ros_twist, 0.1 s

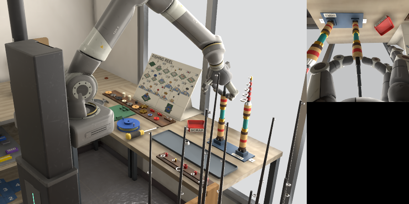R 682 -220 253, 47 2 -88, 12 99 9, 22, tips 0 -25 158, 30 95 176, 0 21 161, -30 94 176. Base. Camera -612 -1038 856, 66 64 -39, 70 -71 1

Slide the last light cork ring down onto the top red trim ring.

twist: {linear: {x: 0.000, y: 0.000, z: 0.000}, angular: {x: 0.00, y: 0.00, z: 0.00}}
gripper: {position: 0.007}
thumb: {thumb_x: 0.000, thumb_y: -0.030, thumb_z: 0.010}
index: {index_x: 0.000, index_y: 0.000, index_z: 0.000}
middle: {middle_x: 0.000, middle_y: 0.050, middle_z: 0.020}
ring: {ring_x: 0.000, ring_y: 0.000, ring_z: 0.000}
cmd_vel: {linear: {x: 0.000, y: 0.000}, angular: {z: 0.00}}
